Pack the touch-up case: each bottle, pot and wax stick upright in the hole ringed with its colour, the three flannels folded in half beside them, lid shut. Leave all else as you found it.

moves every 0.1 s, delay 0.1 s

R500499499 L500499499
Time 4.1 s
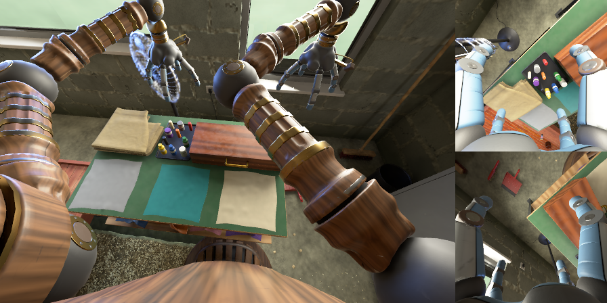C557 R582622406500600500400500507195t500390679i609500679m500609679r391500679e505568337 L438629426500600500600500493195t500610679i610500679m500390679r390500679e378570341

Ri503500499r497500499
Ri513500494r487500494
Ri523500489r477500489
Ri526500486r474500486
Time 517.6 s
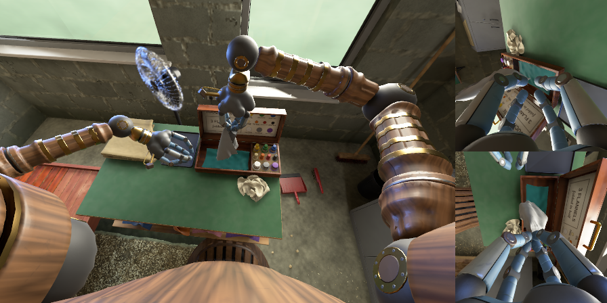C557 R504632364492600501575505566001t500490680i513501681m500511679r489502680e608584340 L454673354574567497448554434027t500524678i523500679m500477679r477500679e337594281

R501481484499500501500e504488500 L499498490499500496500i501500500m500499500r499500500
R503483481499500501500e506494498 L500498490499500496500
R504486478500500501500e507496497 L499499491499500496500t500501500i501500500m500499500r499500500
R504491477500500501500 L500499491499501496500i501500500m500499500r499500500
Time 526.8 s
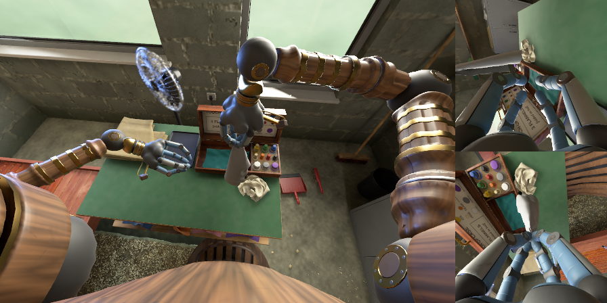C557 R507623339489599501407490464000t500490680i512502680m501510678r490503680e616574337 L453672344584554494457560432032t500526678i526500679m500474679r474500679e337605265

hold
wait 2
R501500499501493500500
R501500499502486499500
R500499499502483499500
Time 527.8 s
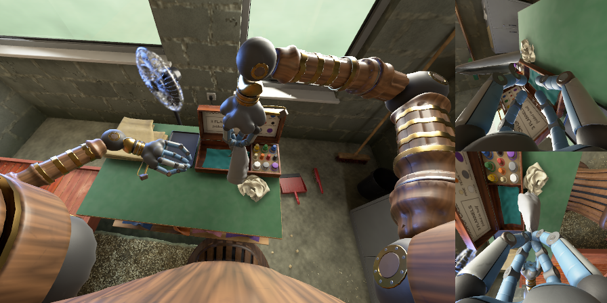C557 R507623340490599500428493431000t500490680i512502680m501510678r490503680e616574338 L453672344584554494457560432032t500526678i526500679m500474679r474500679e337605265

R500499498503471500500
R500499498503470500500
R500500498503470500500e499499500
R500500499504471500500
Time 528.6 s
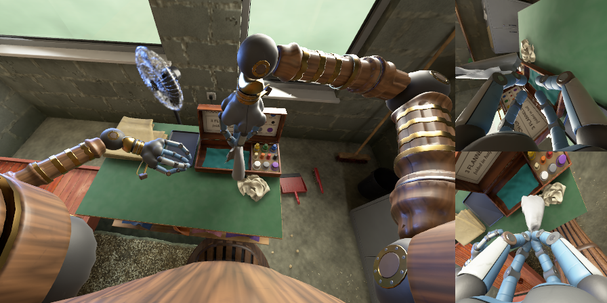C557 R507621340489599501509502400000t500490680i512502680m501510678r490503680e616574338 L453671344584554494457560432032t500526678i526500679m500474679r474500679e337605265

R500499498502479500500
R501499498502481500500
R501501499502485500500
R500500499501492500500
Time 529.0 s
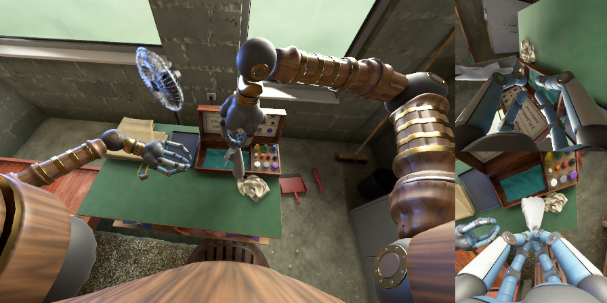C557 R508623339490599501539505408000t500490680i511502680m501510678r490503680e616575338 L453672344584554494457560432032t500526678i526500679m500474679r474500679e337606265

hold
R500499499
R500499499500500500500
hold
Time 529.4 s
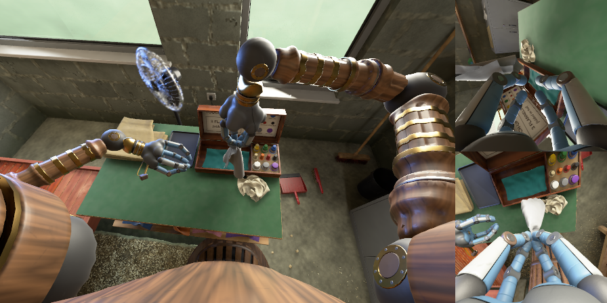C557 R507623339490599501543505410000t500490680i511502680m501510678r490503680e616575338 L453672344584554494457560432032t500526678i526500679m500474679r474500679e337605265

hold
hold
hold
hold
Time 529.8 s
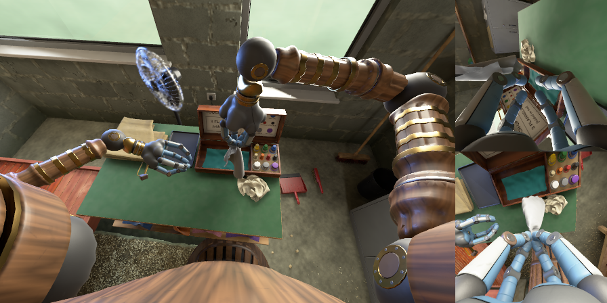C557 R507623339490599501543505410000t500490680i511502680m501510678r490503680e616575338 L453672344584554494457560432032t500526678i526500679m500474679r474500679e337605265

hold
hold
hold
hold
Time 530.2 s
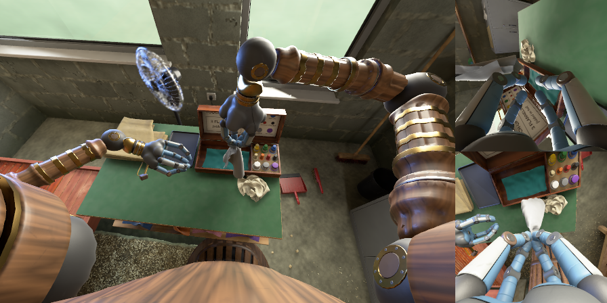C557 R507623339490599501543505410000t500490680i511502680m501510678r490503680e616575338 L453672344584554494457560432032t500526678i526500679m500474679r474500679e337605265

hold
hold
hold
hold
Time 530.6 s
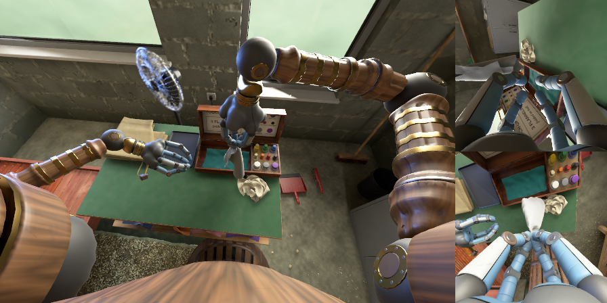C557 R507623339490599501543505410000t500490680i511502680m501510678r490503680e616575338 L453672344584554494457560432032t500526678i526500679m500474679r474500679e337605265

hold
R501500499500503500500 L503498498500500499500
R501500499500506500500 L506496497500499499500
R500499498499508500500 L508495497500498499500
R500499498499510500500 L509495497500498498500
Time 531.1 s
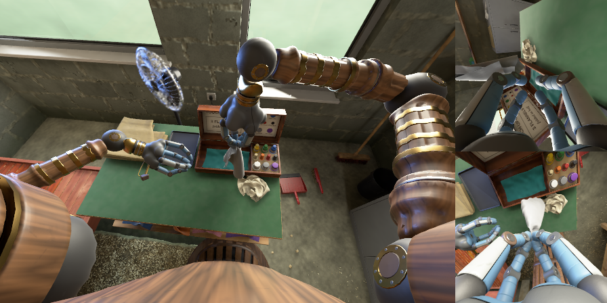C557 R508623340490599501537505407000t500490680i511502680m501510678r490503680e616575338 L455671343585553495458560432032t500526678i526500679m500474679r474500679e337606265

R500500499499511500500 L510495497500498498500
R500500499499512500500e502498500 L511494496500498498500
R500499499499513500500 L511493496501498498500
R501499499499513500500 L511493496501498497500
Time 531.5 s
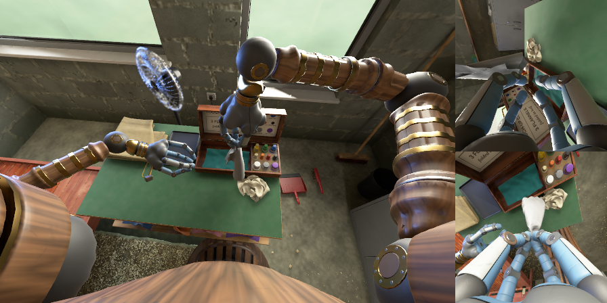C557 R507622339490599501520503402000t500490680i511502680m501510678r490503680e616575338 L460668342586550497462561430032t500526678i526500679m500474679r474500679e338607264

R500499499498514500500 L512493496500498497500
R500500498498515500500 L513493496500497497500
R500500499499515500500 L513492496500497497500e500501500
R501500499499515500500 L513492496500498498500e500501502
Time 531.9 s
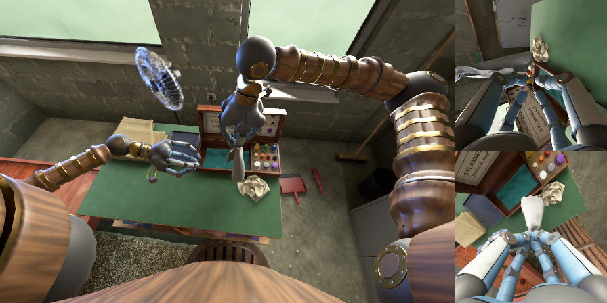C557 R507622339490600501498500400000t500490680i511502680m501510678r490503680e616575338 L465665341589546501468563429032t500526678i526500679m500474679r474500679e338609262

R500499499499516501500 L513493496500498498500e501503500
R500499498498515501500 L513493496500497497500e502504498
R500499498498514500500 L513493496500497497500
R500500499499514500500 L512493496501498497500
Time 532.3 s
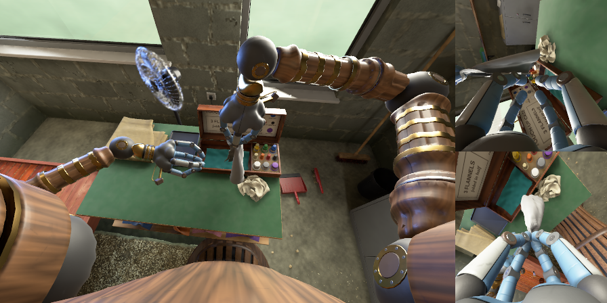C557 R507622339489599501475498403000t500490680i510502680m500510678r489503680e616575338 L471662340590543504473564428032t500526678i526500679m500474679r474500679e339610262

R500500499499514500500e500497500 L511493496501498498500
R501499499499513500500 L511494496500498498500
R501499499499511500500 L510494496500498498500
R500500499499510500500 L509495497500498498500
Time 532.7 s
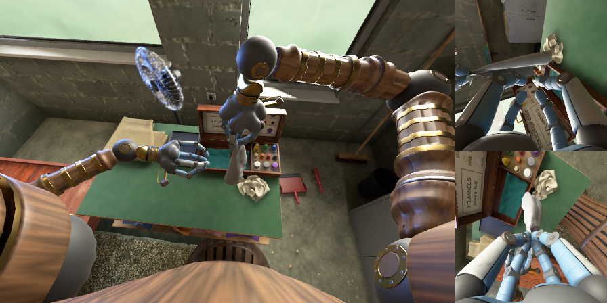C557 R508622340490599501455496411000t500490680i510502680m500510678r489503680e616574338 L476659339591540507477565427032t500526678i526500679m500474679r474500679e339611261

R500500499499508500500 L508495497
R500500498499507500500 L506496497500499499500
L503498498500499499500
R500499499500501500500
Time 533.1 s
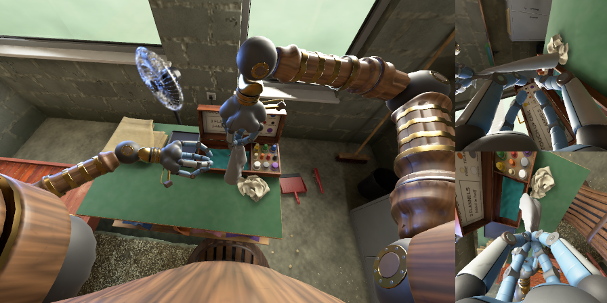C557 R508622339490599501445495417000t500490680i510501680m500510678r489503680e616574338 L479657338592539509480565427032t500526678i526500679m500474679r474500679e339612261

hold
hold
hold
Rm500467475
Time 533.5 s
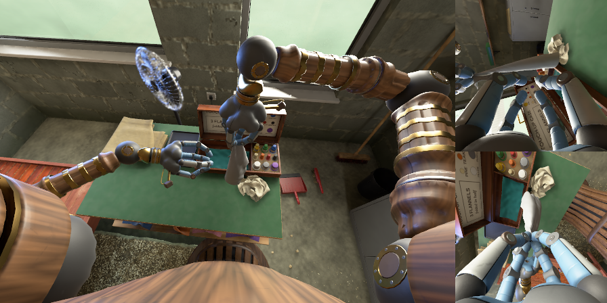C557 R507622340490599501444495417000t500490680i510502679m500510678r489503680e616574338 L479657338592538509480565427032t500526678i526500679m500474679r474500679e340612261

hold
hold
hold
hold
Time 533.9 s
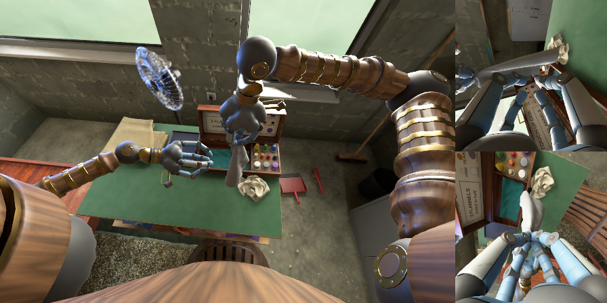C557 R508622340490599501445495417000t500490680i510502679m500510678r489503680e616574338 L479657338592538509480565427032t500526678i526500679m500474679r474500679e340612261

hold
hold
hold
hold
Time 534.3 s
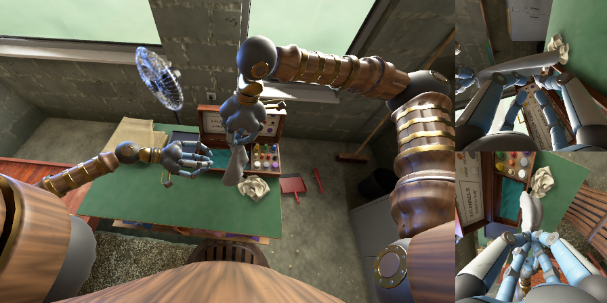C557 R508622340490599501445495417000t500490680i510501679m500510678r489503680e616574338 L479657338592538509480565427032t500526678i526500679m500474679r474500679e340612261

hold
hold
hold
hold
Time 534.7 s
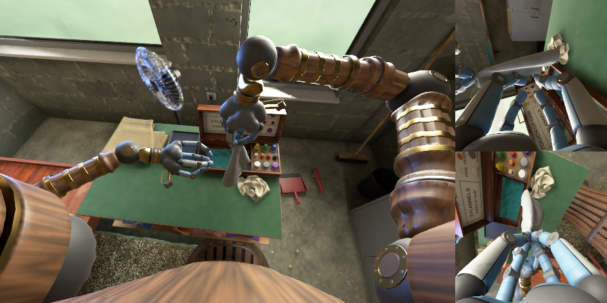C557 R508622340490599501445495417000t500490680i510501679m500510678r489503680e616574338 L479657338592538509480565427032t500526678i526500679m500474679r474500679e340612261

hold
hold
hold
hold
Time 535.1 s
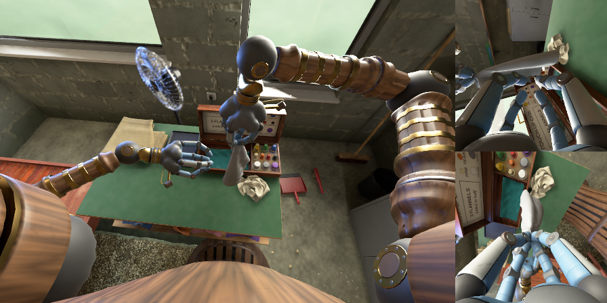C557 R508622340490599501445495417000t500490680i510501679m500510678r489503680e616574338 L479657338592538509480565427032t500526678i526500679m500474679r474500679e340612261

hold
hold
hold
hold
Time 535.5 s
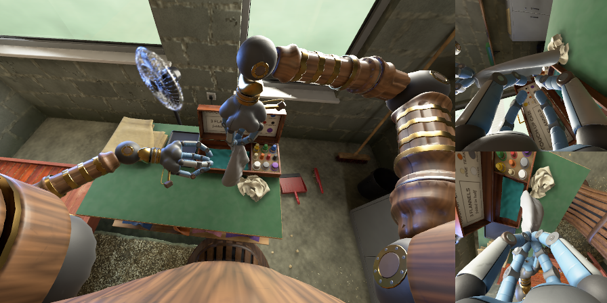C557 R508622340490599501445495417000t500490680i510501679m500510678r489503680e616574338 L479657338592538509480565427032t500526678i526500679m500474679r474500679e340612261

hold
hold
hold
hold
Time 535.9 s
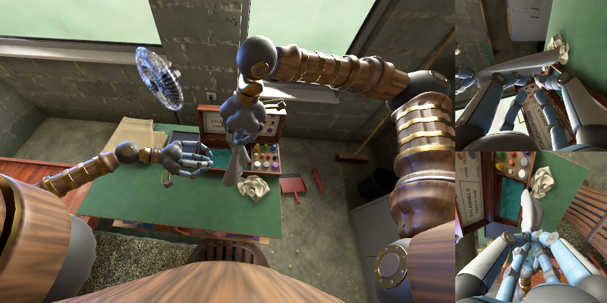C557 R508622340490599501445495417000t500490680i510501679m500510678r489503680e616574338 L479657338592538509480565427032t500526678i526500679m500474679r474500679e340612261

hold
hold
hold
hold
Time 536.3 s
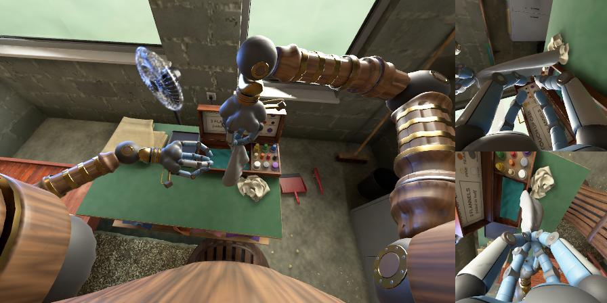C557 R508622340490599501445495417000t500490680i510501679m500510678r489503680e616574338 L479657338592538509480565427032t500526678i526500679m500474679r474500679e340612261

hold
hold
hold
hold
